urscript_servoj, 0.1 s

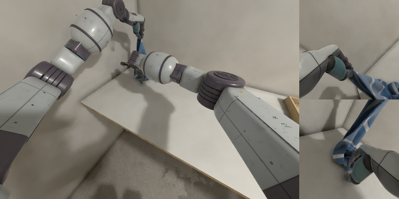R joints 112 0 -88 61 41 -76 77, 930 192 24, 5 -1 -100, 98 -17 6, 31, tips 22 32 154, 30 84 155, 6 84 154. L joints 108 32 -46 69 57 -57 -9, 1051 223 307, 45 -1 -89, -77 50 -39, 0, tips 20 -46 153, 31 -62 155, 8 -61 154. Torso joints 350. Base. Head 10 45. Camera 240 14 502, 70 12 -71, 17 -98 0
servoj([1.9612, 0.0005, -1.5282, 1.0675, 0.7098, -1.3191, 1.3471]) # right
rq_move(188) # right
set_thumb([0.022, 0.032, 0.154]) # right
set_index([0.030, 0.084, 0.155]) # right
set_middle([0.006, 0.084, 0.154]) # right
servoj([1.8876, 0.5590, -0.7960, 1.2115, 1.0016, -0.9862, -0.1621]) # left
rq_move(255) # left
set_thumb([0.020, -0.046, 0.153]) # left
set_index([0.031, -0.062, 0.155]) # left
set_middle([0.008, -0.061, 0.154]) # left
set_torso([0.350])
set_base([0.000, 0.000, 0.0000])
set_head([0.1734, 0.7867])

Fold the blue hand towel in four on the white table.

servoj([1.9574, -0.0035, -1.5252, 1.0517, 0.7166, -1.3122, 1.3372]) # right
rq_move(207) # right
set_thumb([0.022, 0.037, 0.154]) # right
set_index([0.030, 0.078, 0.155]) # right
set_middle([0.006, 0.079, 0.154]) # right
servoj([1.8882, 0.5578, -0.7961, 1.2085, 1.0019, -0.9859, -0.1629]) # left
set_thumb([0.026, -0.083, 0.137]) # left
set_index([0.028, -0.038, 0.143]) # left
set_middle([0.007, -0.051, 0.149]) # left
